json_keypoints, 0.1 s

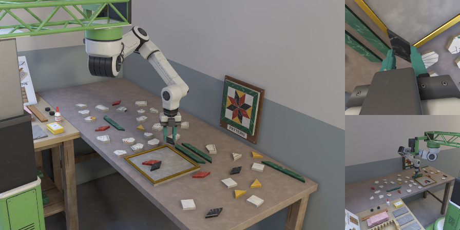R 648 -61 74, 1 0 -100, -83 56 -1, 33. Base. Camera -487 -1238 897, 64 66 -40, 73 -68 5
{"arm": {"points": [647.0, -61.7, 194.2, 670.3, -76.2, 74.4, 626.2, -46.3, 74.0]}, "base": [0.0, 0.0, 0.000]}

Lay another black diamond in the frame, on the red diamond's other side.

{"arm": {"points": [603.3, -69.7, 193.3, 612.1, -73.5, 73.2, 593.8, -65.1, 73.3]}}
